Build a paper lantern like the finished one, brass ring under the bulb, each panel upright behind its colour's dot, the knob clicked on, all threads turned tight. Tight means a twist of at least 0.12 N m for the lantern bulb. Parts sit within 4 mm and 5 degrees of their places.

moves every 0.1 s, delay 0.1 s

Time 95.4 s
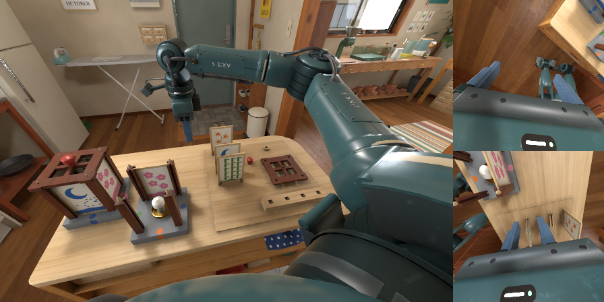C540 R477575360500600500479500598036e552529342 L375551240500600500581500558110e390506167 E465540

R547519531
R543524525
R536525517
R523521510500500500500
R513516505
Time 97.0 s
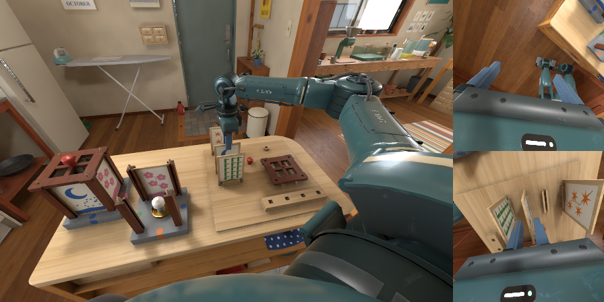C540 R501598371500600500479500598014e570540340 L375551240500600500581500558110e390506167 E465540

R500510498
hold
hold
R500500500500500500486
hold
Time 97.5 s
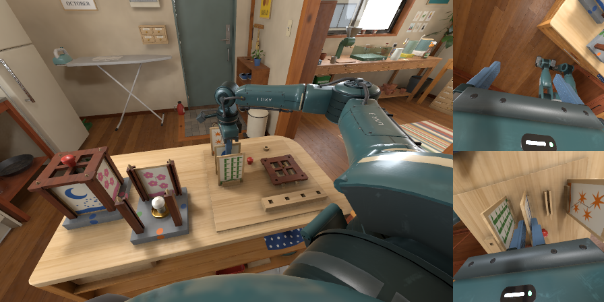C540 R501602370500600500479500598014e570541340 L375551240500600500581500558110e390506167 E465540

hold
hold
hold
hold
R500488500e499492500
R500474500
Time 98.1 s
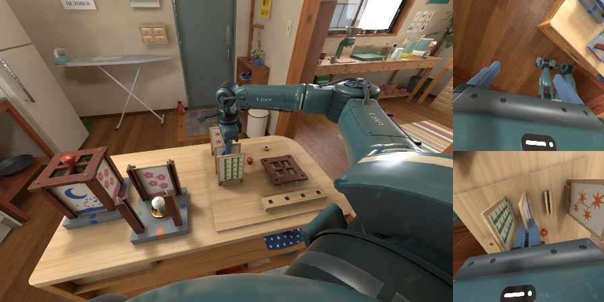C540 R501602370500600500479500598004e570541340 L375551240500600500581500558110e390506167 E465540

R500457500
R499447500499501500500
R495440496500505500500
R490441490500511500500
R482444481500521499500
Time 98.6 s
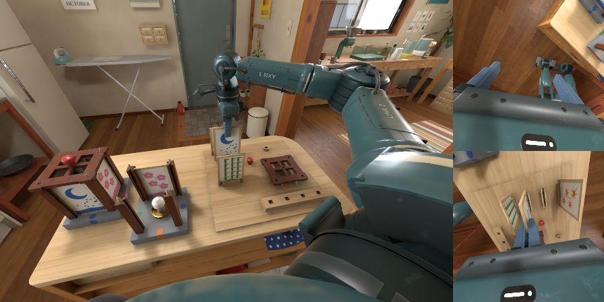C540 R500576369500600500484500599004e568531339 L375551240500600500581500558110e390506167 E465540

R474450473500530499500e478474501
R467458465500537500500
R463466461500541500500
R460474458500543500500
R458479456501544500500
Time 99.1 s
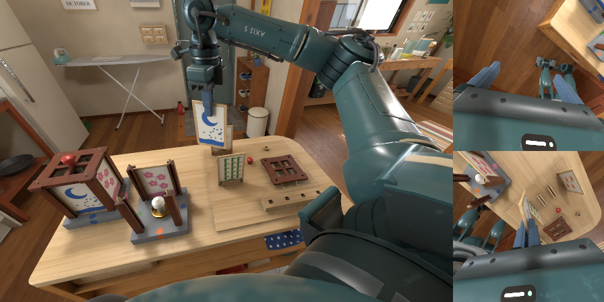C540 R485553352500600500543500590004e554518340 L375550240500600500581500558110e390506167 E465540

R457487456501544500500
R458495457500544501500e464480493
R466506463500540501500
R475514471500534501500
R485518482500522501500
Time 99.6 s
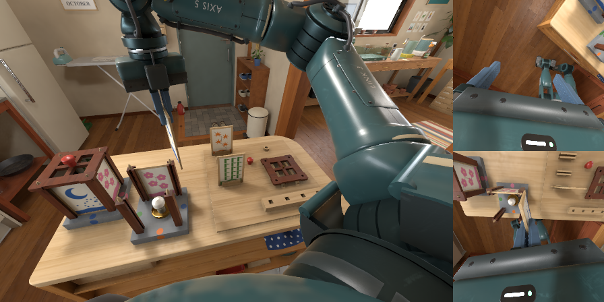C540 R465551331500600501593499536004e537510337 L375551240500600500581500558110e390506167 E465540

R493517492500511500500
R498511498500504500500
hold
hold
R500500500
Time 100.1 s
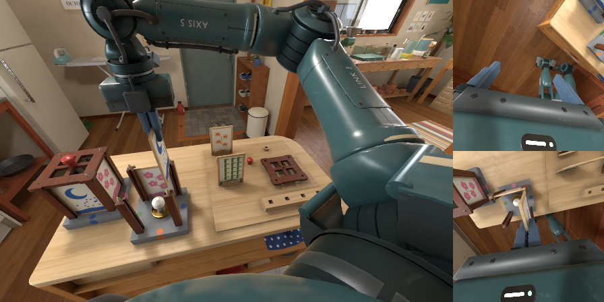C540 R461556327500600501598500521004e535511337 L375551240500600500581500558110e390506167 E465540

hold
R500502499499500500500
R500504499498500500500
R500506499
R500506500
R500506500
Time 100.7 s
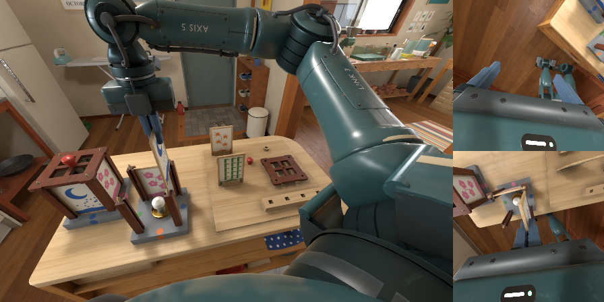C540 R461558327500600499598500521004e535513338 L375551240500600500581500558110e390506167 E465540

R500506500
R500506500
R500506500
hold
hold
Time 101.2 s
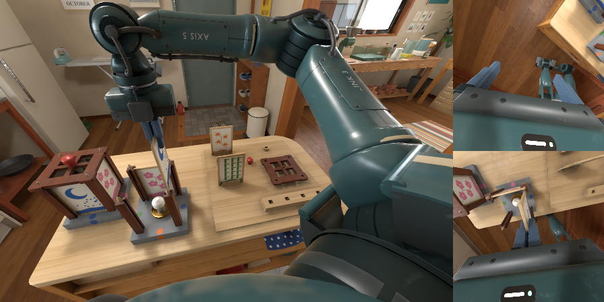C540 R461561327500600499598500521004e535514338 L375551240500600500581500558110e390506167 E465540

R500500500
hold
R500501500
R500509500
R500520500
R501532500
R501540500
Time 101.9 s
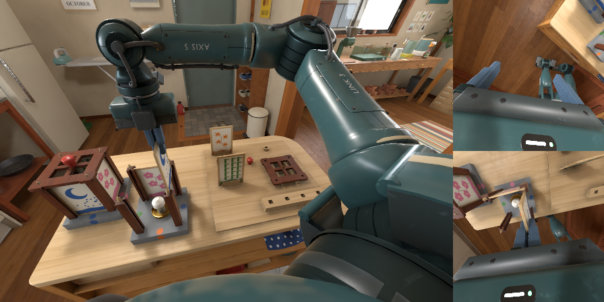C540 R461569327500600499598500521004e536517339 L375551240500600500581500558110e390506167 E465540

R500544500
R500545499
R500542499e497514503
R501539500e498515503
R500530500e497513502
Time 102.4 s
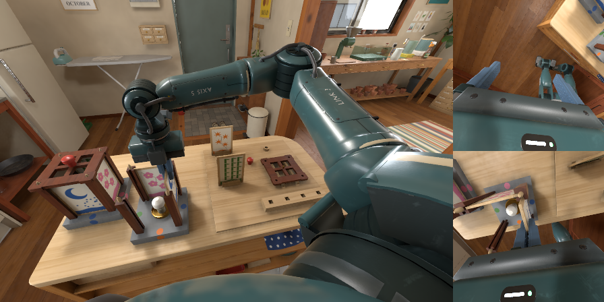C540 R461592327500600499598500521004e534527342 L375551240500600500581500558110e390506167 E465540

R500520500
R500510500
hold
hold
hold
R500500500
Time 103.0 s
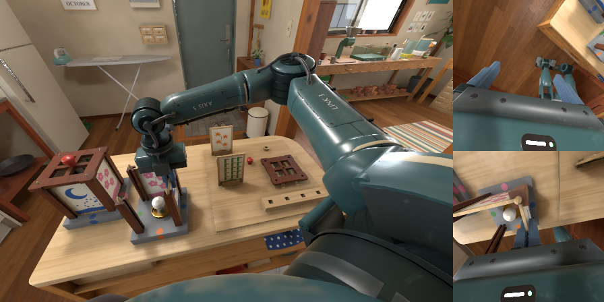C540 R461596327500600499598500521004e534529342 L375551240500600500581500558110e390506167 E465540

hold
hold
hold
R500500500500500500512
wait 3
R500498500
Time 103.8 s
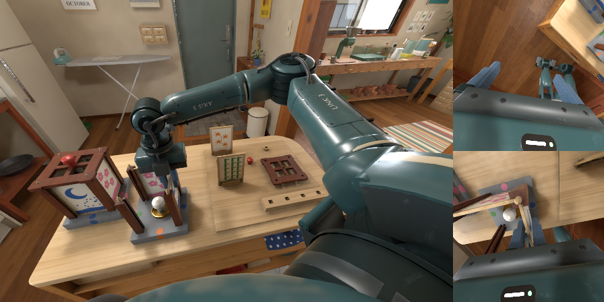C540 R461597327500600499598500521016e534529342 L375551240500600500581500558110e390506167 E465540

R500489500
R500476500
R500461501500501500500
R502453505500503500506
R506458517500510500500
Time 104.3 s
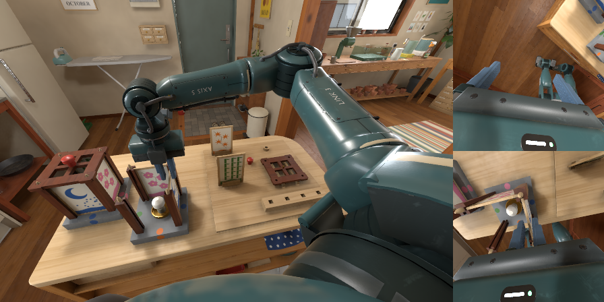C540 R462584327500600499598501520016e535525341 L375551240500600500581500558110e390506167 E465540

R512471532500518500511
R519485547500527500500
R524496556500534499506
R527503560500537499500
R529508560501537499500e518505501
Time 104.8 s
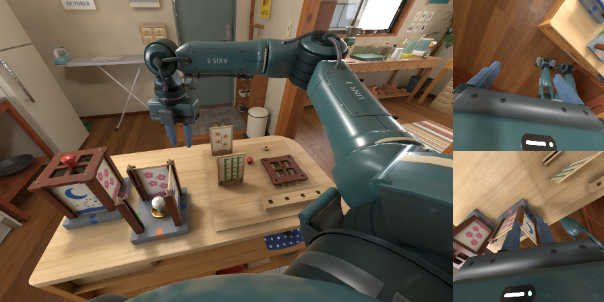C540 R472574352500600499595500469035e546521341 L375551240500600500581500558110e390506167 E465540

R530511559501537499500e515504500
R531512559501538500500
R531514558501539500500
R531516556501538499500
R529519549501535499500
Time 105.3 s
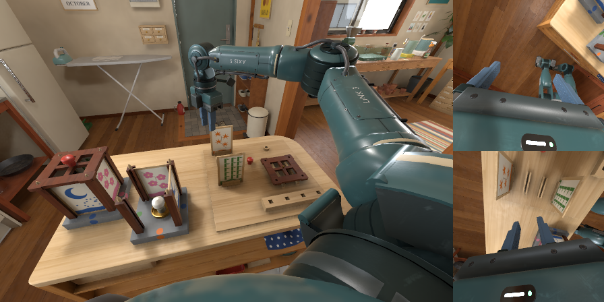C540 R488581383500600499553500415035e551525342 L375550240500600500581500558110e390506167 E465540

R524520540501530500500
R517519527501521500500
R509516516500513500500
R503509506
hold
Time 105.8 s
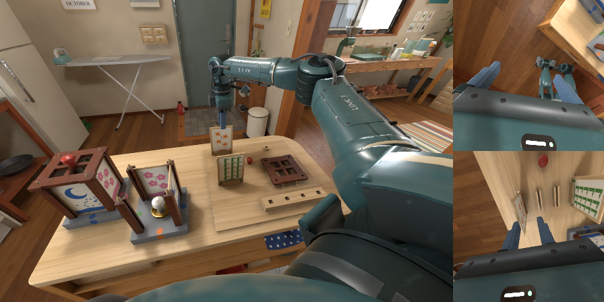C540 R496589396500600499521499402035e549530343 L375550240500600500581500558110e390506167 E465540

hold
hold
R497503509
R496509516500500500494
R496518513
